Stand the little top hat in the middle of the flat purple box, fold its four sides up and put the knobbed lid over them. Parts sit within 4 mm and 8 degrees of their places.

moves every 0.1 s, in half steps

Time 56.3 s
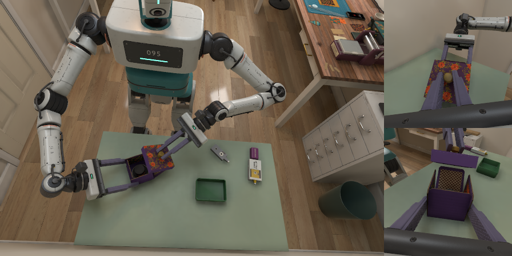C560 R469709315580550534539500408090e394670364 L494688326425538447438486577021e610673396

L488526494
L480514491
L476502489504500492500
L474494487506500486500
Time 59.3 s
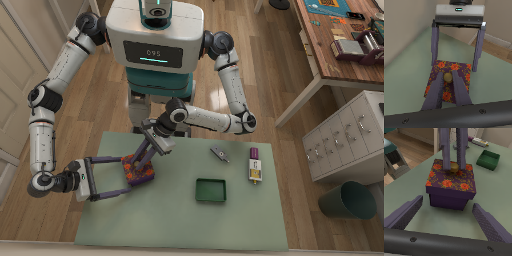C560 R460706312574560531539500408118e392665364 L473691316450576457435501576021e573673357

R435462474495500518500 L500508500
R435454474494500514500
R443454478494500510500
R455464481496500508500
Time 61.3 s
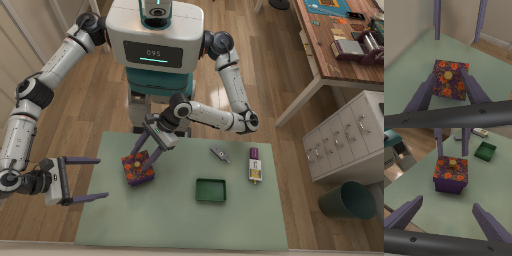C560 R445695305567569528539500408118e390653361 L476685319450575457435500576060e575671357

L539430531500500500540
L539428533
L537434531
L527452523502500498500
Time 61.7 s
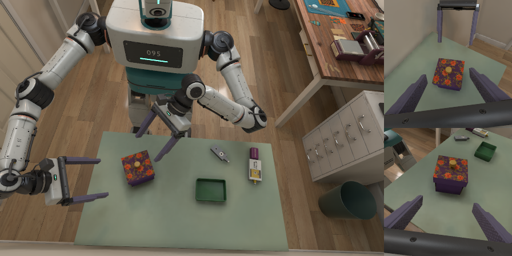C560 R445695305567569528539500408118e390653361 L484670326450575457435500576100e579663356

L516472514
L506488506
hold
L500500500
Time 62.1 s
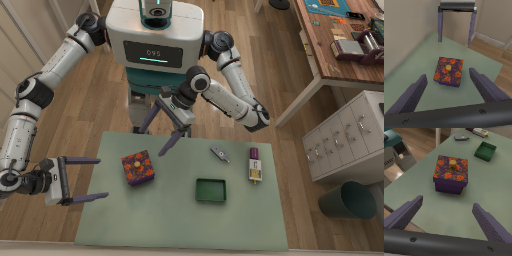C560 R445695305567569528539500408118e390653361 L487666328450576458435500576100e580660355

hold
hold
hold
hold
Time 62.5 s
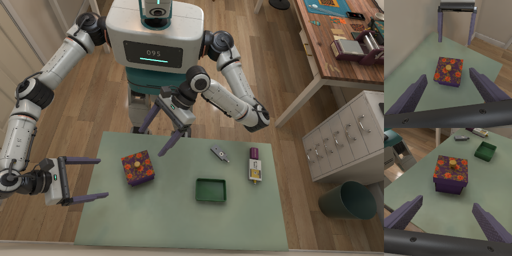C560 R445695305566569528539500408118e390653361 L487666328451576458435500576100e580660355

hold
hold
hold
hold
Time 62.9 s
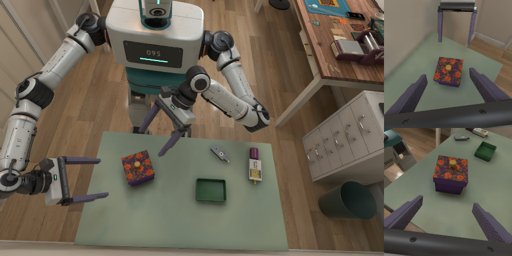C560 R445695305566569528539500408118e390653361 L486666328451576458435500576100e580660355

done
